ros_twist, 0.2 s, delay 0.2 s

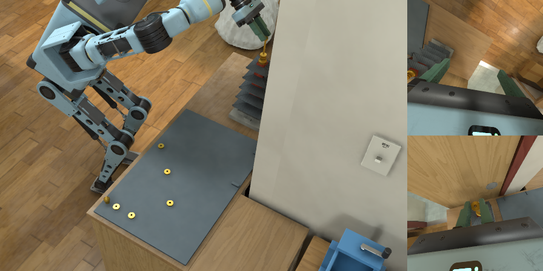R 688 -61 1137, 70 -22 -68, -30 -95 0, 20. L 567 162 1130, 0 0 -100, 0 100 0, 110. Base. Camera 854 -1401 2143, -17 64 -75, 96 29 2

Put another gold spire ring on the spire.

right_twist: {linear: {x: -0.001, y: 0.000, z: -0.011}, angular: {x: 0.00, y: 0.00, z: 0.00}}
right_gripper: {position: 0.012}
left_twist: {linear: {x: 0.000, y: 0.000, z: 0.000}, angular: {x: 0.00, y: 0.00, z: 0.00}}
left_gripper: {position: 0.110}
cmd_vel: {linear: {x: 0.000, y: 0.000}, angular: {z: 0.00}}
